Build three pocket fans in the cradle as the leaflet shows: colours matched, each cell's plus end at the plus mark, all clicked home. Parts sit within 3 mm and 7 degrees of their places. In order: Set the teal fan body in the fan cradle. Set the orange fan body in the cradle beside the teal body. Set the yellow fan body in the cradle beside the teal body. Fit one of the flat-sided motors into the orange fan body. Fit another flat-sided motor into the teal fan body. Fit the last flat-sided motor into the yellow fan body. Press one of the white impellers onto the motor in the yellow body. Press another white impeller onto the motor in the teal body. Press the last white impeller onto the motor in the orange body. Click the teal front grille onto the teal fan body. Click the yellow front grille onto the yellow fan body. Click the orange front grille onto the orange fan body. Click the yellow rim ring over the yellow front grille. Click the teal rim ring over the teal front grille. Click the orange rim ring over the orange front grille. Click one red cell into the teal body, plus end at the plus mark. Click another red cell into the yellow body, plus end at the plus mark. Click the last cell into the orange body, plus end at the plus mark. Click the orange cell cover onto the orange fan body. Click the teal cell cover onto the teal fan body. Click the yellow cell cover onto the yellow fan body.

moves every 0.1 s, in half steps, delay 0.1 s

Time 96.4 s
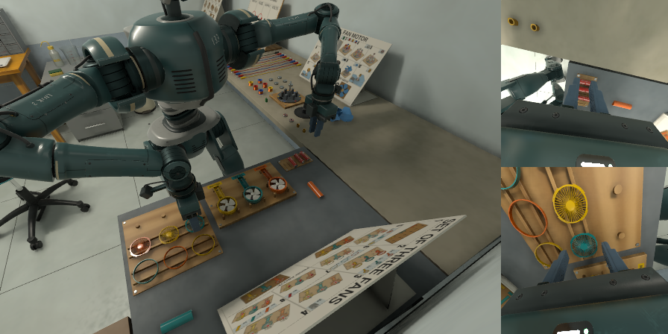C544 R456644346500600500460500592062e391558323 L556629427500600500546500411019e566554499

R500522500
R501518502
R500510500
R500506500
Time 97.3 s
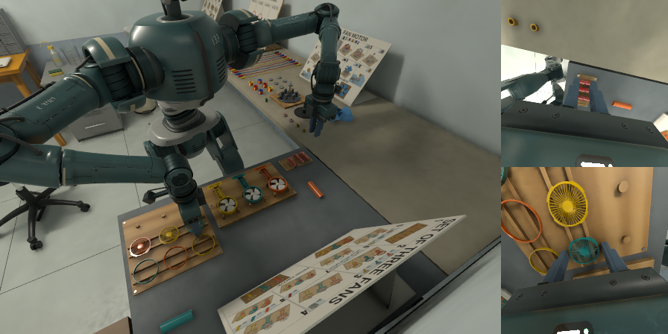C544 R456649346500600500461500592061e393561322 L556629427500600500546500411019e566554499

hold
hold
R502490499
R503470501500500500492
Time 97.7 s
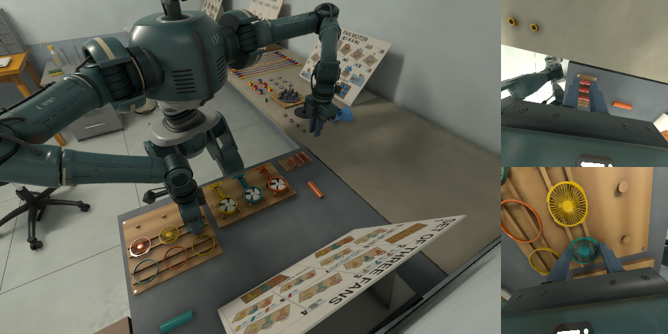C544 R456649346500600500461500592054e393561322 L556629427500600500546500411019e566554499

R518458509
R543462522
R564470534e577482491
R575480541e593486494
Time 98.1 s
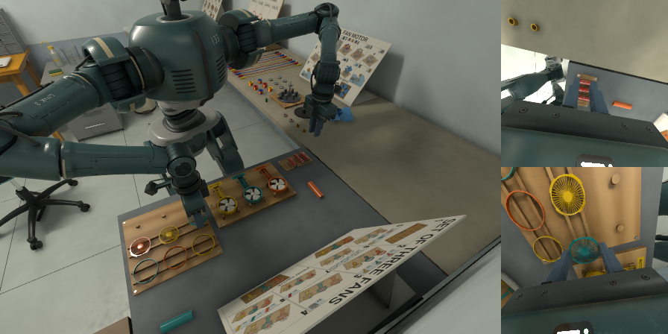C544 R462641349500600500461500592054e401557321 L555629427500600500546500411019e566554499

R579486541e599490501
R582490542
R583490542
R582494542
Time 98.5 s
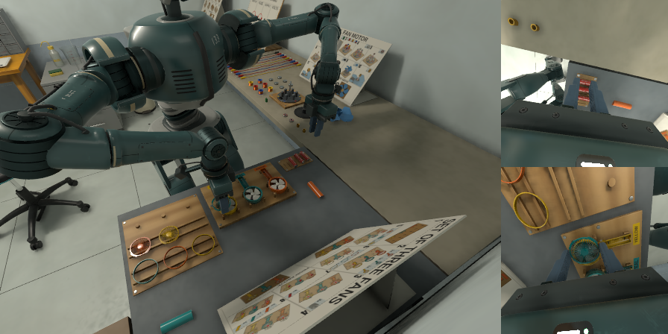C544 R477638357500600500461500592054e418555322 L555629427500600500546500411019e566554499

R574496539
R564498534
R548502524
R530506515
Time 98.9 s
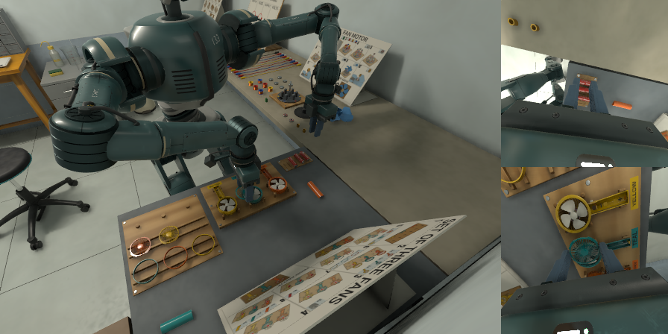C544 R494637366500600500461500592054e436557326 L556629427500600500546500411019e566554499

R518506509
R508504504e510496505
hold
hold
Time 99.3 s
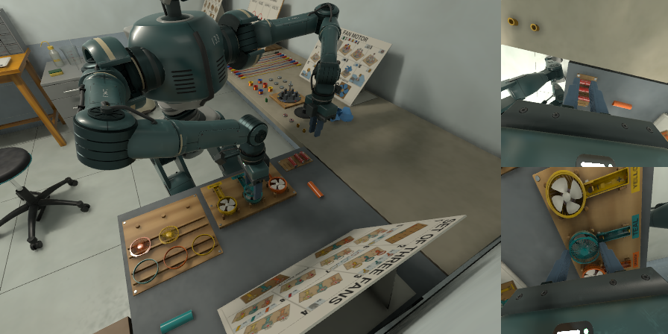C544 R498638368500600500461500592054e441557329 L556629427500600500546500411019e566554499

hold
hold
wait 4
R499506498
R499512498
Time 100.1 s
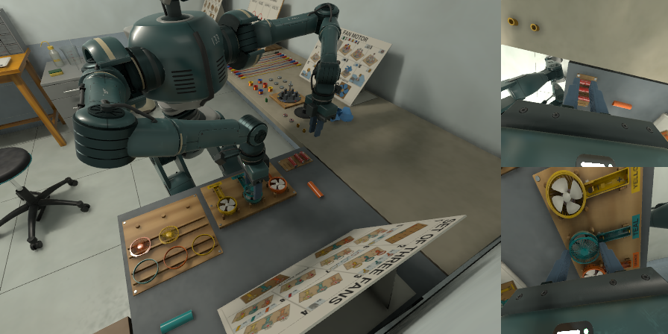C544 R498638368500600500461500592054e441557328 L556629427500600500546500411019e566554499

R499514498
R500512500
R500508500
R500506500
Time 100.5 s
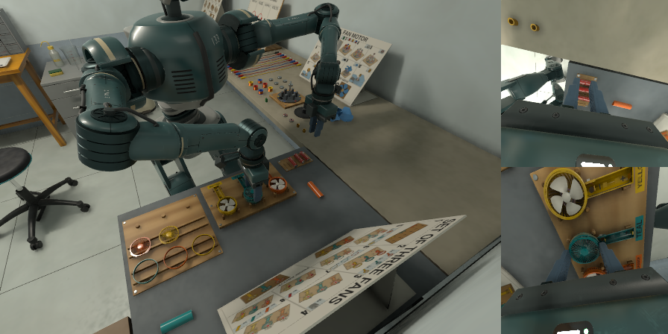C544 R498641368500600500461500592054e441558328 L556629427500600500546500411019e566554499

hold
hold
R500502500500500500510
R500502500500500500506
hold
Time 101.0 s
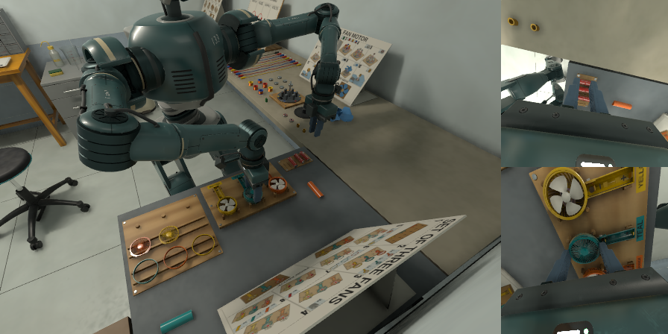C544 R498641368500600500461500592060e441559328 L556629427500600500546500411019e566554499

hold
R500498500
R500492500
R500486500
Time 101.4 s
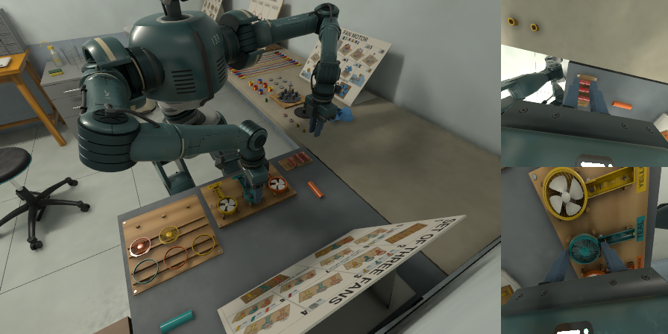C544 R498641368500600500461500592060e441559328 L556629427500600500546500411019e566554499

R500488500
hold
hold
R500500500
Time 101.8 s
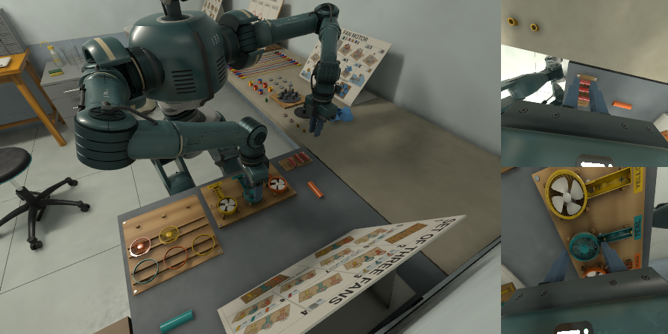C544 R498639368500600500461500592060e441558328 L556629427500600500546500411019e566554499

hold
hold
R500500500500500500484
hold
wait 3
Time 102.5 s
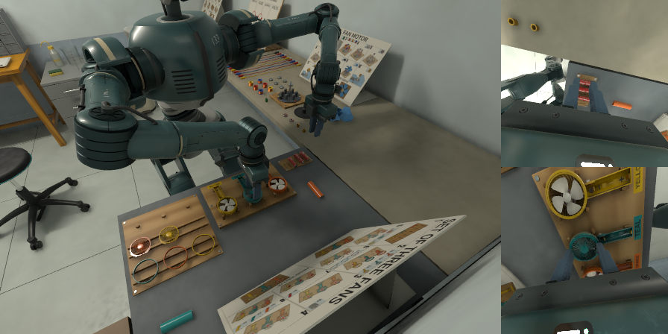C544 R498639368500600500461500592044e441558328 L556629427500600500546500411019e566554499

hold
R500502500
R500506500
R500512500
R500516500
R500518500
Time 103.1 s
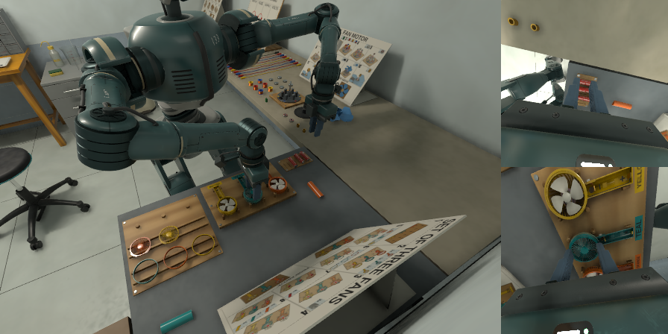C544 R498640368500600500461501592044e441558328 L555629427500600500546500411019e566554499

R500522500
hold
hold
R500514500
R500504500
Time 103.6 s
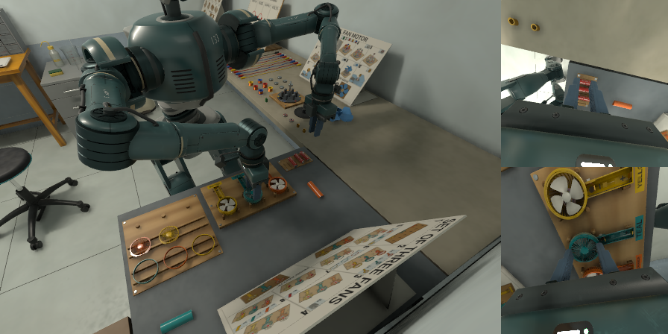C544 R498640368500600500461501592044e441559328 L555629427500600500546500411019e566554499

R500494500
R500488500
R500488500
hold
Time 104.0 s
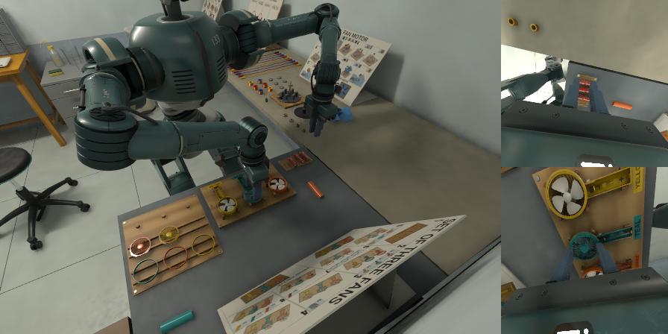C544 R498638368500600500461500592044e441558328 L556629427500600500546500411019e566554499

hold
hold
R480500490500500500519
R458500480
R441500469
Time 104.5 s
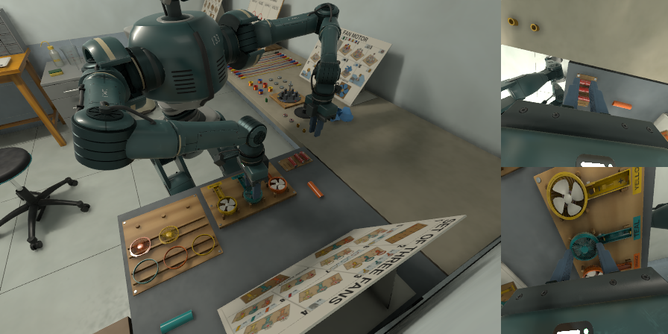C544 R495638366500600500461500592053e436557326 L556629427500600500546500411019e566554499

R429502465
R419502459e413490480
R414502457e409490486
R414500457
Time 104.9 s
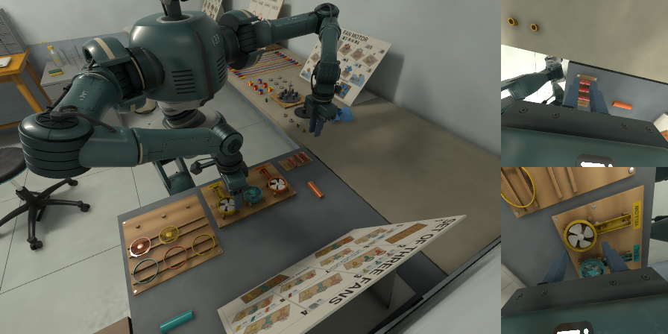C544 R479639358500600500461500592063e417555322 L556629427500600500546500411019e566554499

R414500457
R414502457
R414502457
R414502457
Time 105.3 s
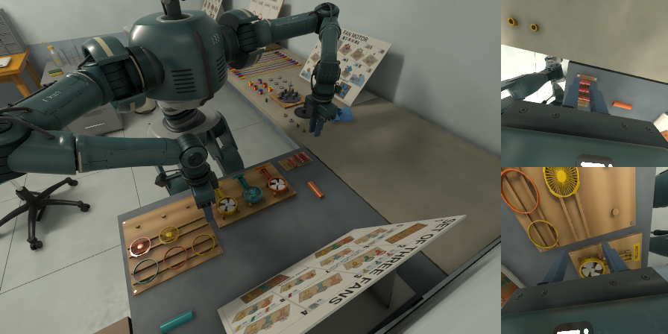C544 R462639350501600500461500592063e399556322 L556629427500600500546500411019e566554499

R418504458499498503500
R429508463e406524533
R442512471e424522532
R460514480
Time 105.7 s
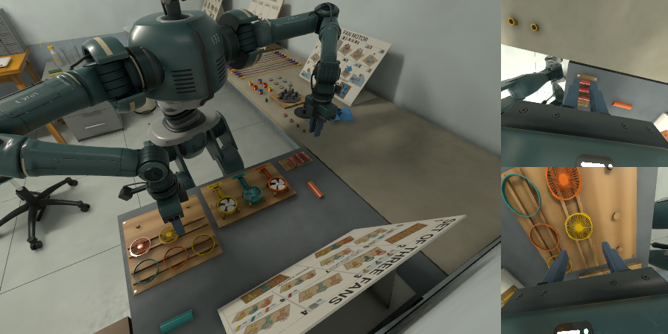C544 R445640341500600500460500592063e375560328 L556629427500600500546500411019e566554499

R479514488
R492512494500500500500
hold
hold
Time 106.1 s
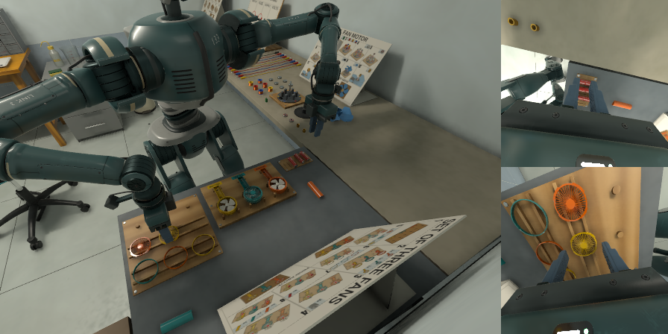C544 R439643338500600500460500591063e369562331 L556629427500600500546500411019e566554499

R500500500
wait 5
R500510500500502500500
R499518498
R499522498
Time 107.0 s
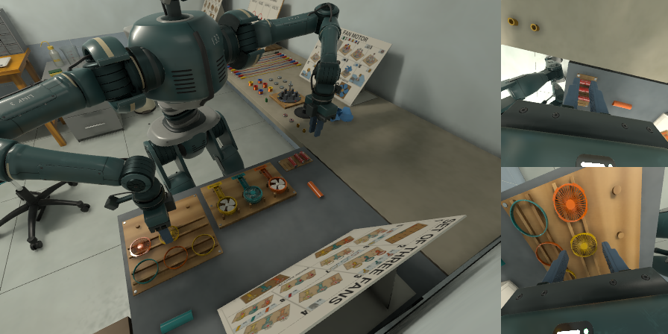C544 R439643338500600500460500592063e369562331 L556629427500600500546500411019e566554499

R500522500
R501518502
R501512502e502508499
Re498510501 Le500496500
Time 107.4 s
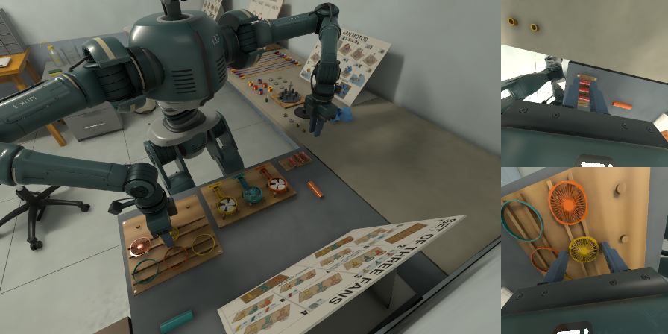C544 R439648338500600500461500592063e371563330 L556629427500600500546500411019e566554499

R500502500
hold
hold
hold
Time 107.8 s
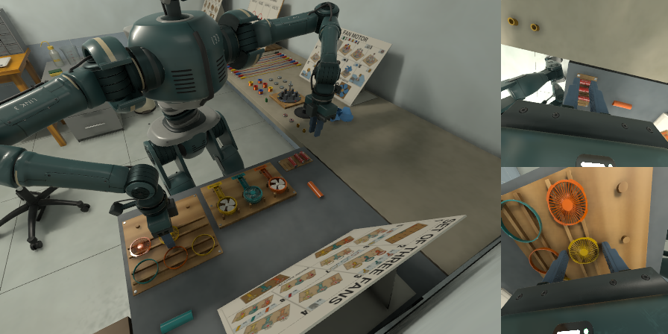C544 R439649338500600500461500592063e371564330 L555629427500600500546500411019e566554499

R500498500500502500486
hold
R500500500500500500500
hold
